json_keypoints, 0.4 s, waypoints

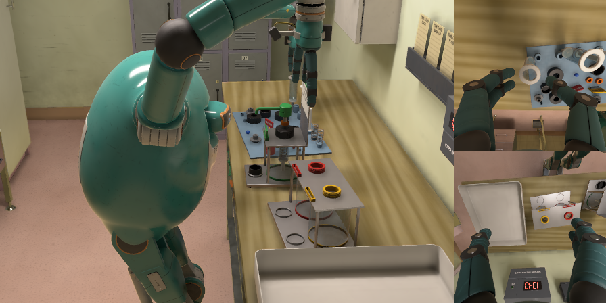R 342 -352 450, 0 0 -100, 0 100 0, 126, tips 0 -75 146, 12 74 147, -12 74 147. L 472 636 172, 1 0 -100, -2 -100 0, 50, tips 0 34 145, 12 -33 146, -12 -33 146. Base. Camera 128 -1537 868, 3 90 -43, 100 -4 0
{"right": {"points": [341.7, -351.5, 569.7, 341.7, -424.6, 449.8, 341.6, -278.5, 449.6], "thumb": [0.0, -74.9, 145.6], "index": [11.5, 73.6, 146.7], "middle": [-11.5, 73.6, 146.7]}, "left": {"points": [470.5, 635.9, 291.6, 471.2, 600.5, 171.8, 472.9, 670.6, 171.6], "thumb": [0.0, 34.5, 145.4], "index": [11.5, -32.7, 146.5], "middle": [-11.5, -32.7, 146.5]}, "base": [0.0, 0.0, 0.000]}

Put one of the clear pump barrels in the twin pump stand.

{"left": {"points": [467.1, 634.3, 264.9, 468.0, 604.4, 145.0, 469.0, 663.4, 144.8], "thumb": [0.0, 28.0, 145.5], "index": [11.5, -26.6, 146.5], "middle": [-11.5, -26.6, 146.5]}, "base": [-0.1, 0.1, 0.000]}
